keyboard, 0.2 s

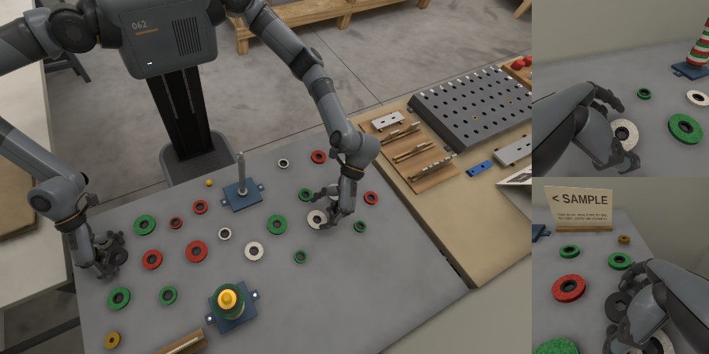R -356 750 167, 50 87 4, -5 7 -100, 37, tips 17 10 113, 27 82 115, 6 44 75, -13 40 67. L 202 714 293, -57 81 -12, -31 -8 95, 45, tips 17 -4 124, 27 -88 125, 6 -44 75, -13 -40 67. Camera 1555, 5 87 49, 100 -6 0

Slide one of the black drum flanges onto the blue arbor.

R> x3 thumb 0 4 -4 index 0 -3 -5
